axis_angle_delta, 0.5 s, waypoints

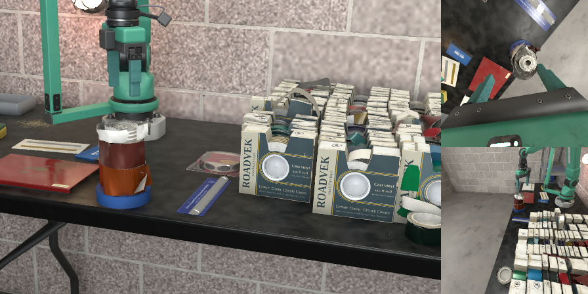R 338 -280 233, 0 0 -100, 98 -21 0, 91. Camera 1363 -1030 512, -67 68 -31, 70 71 3

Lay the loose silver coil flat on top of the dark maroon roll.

position: -1.6 1.3 2.1; rotation: 0.64 0.77 0.04 0.2
